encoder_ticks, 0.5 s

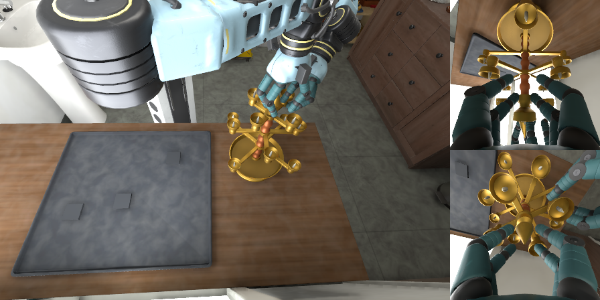R joints 89 32 -91 111 82 -91 20, 428 -79 328, 10 -6 -99, 51 86 0, 32, tips 18 -24 131, 19 24 131, -19 24 131, -19 -23 131. L joints 81 45 -103 105 -65 39 34, 422 10 268, -8 -71 -70, 99 -11 0, 34, tips 19 25 131, 19 -25 131, -19 -17 133, -19 16 133. Torso joints 851. Base. Camera 527 -448 686, -29 44 -85, 79 61 5
3064,2417,1009,3316,2987,1014,2275,32,18,-24,131,19,24,131,-19,24,131,-19,-23,131,2966,2559,877,3247,1314,2495,2437,34,19,25,131,19,-25,131,-19,-17,133,-19,16,133,851,0,0,2048

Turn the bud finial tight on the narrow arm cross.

3058,2442,1009,3327,3009,1108,1399,31,18,-24,130,19,24,130,-19,24,130,-19,-23,131,2962,2555,874,3243,1311,2492,2435,33,19,25,131,19,-25,131,-19,-4,130,-19,4,129,854,0,0,2048
